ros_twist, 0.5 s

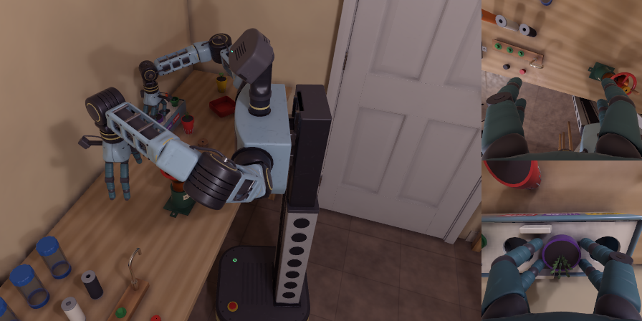R 486 -381 932, 0 0 -100, 30 95 0, 53, tips 19 -35 131, 19 35 131, -19 35 131, -19 -35 131. L 402 252 1195, 0 0 -100, 0 -100 0, 112, tips 19 66 131, 19 -66 131, -19 -66 131, -19 66 131. Base. Camera 85 948 1890, 2 -74 -67, -100 -3 1

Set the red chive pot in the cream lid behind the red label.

right_twist: {linear: {x: -0.003, y: 0.001, z: 0.060}, angular: {x: 0.00, y: 0.00, z: 0.00}}
right_gripper: {position: 0.057}
right_thumb: {thumb_x: 0.000, thumb_y: 0.000, thumb_z: 0.000}
right_index: {index_x: 0.000, index_y: -0.002, index_z: 0.000}
right_middle: {middle_x: 0.000, middle_y: 0.000, middle_z: 0.000}
right_ring: {ring_x: 0.000, ring_y: 0.000, ring_z: 0.000}
left_twist: {linear: {x: 0.000, y: 0.000, z: 0.000}, angular: {x: 0.00, y: 0.00, z: 0.00}}
left_gripper: {position: 0.112}
left_thumb: {thumb_x: 0.000, thumb_y: 0.000, thumb_z: 0.000}
left_index: {index_x: 0.000, index_y: 0.000, index_z: 0.000}
left_middle: {middle_x: 0.000, middle_y: 0.000, middle_z: 0.000}
left_ring: {ring_x: 0.000, ring_y: 0.000, ring_z: 0.000}
cmd_vel: {linear: {x: 0.000, y: 0.000}, angular: {z: 0.000}}
